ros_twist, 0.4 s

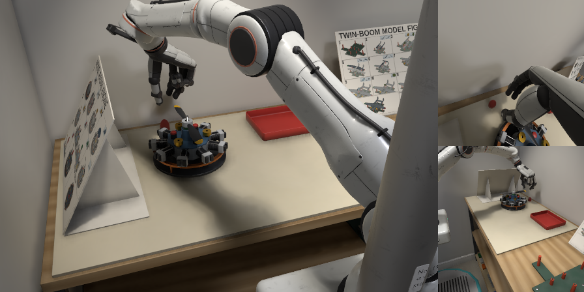R 851 211 147, 11 10 -99, 64 -76 -1, 40, tips 22 36 177, 34 97 178, 9 97 178, -14 57 94, -30 55 85. Base. Camera -248 370 628, 82 -24 -52, -29 -96 -2

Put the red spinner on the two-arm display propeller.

twist: {linear: {x: 0.046, y: 0.007, z: -0.079}, angular: {x: 0.02, y: -0.04, z: 0.19}}
gripper: {position: 0.040}
thumb: {thumb_x: 0.000, thumb_y: 0.000, thumb_z: 0.000}
index: {index_x: 0.000, index_y: 0.000, index_z: 0.000}
middle: {middle_x: 0.000, middle_y: 0.000, middle_z: 0.000}
ring: {ring_x: 0.000, ring_y: 0.000, ring_z: 0.000}
little: {little_x: 0.000, little_y: 0.000, little_z: 0.000}
cmd_vel: {linear: {x: 0.000, y: 0.000}, angular: {z: 0.000}}
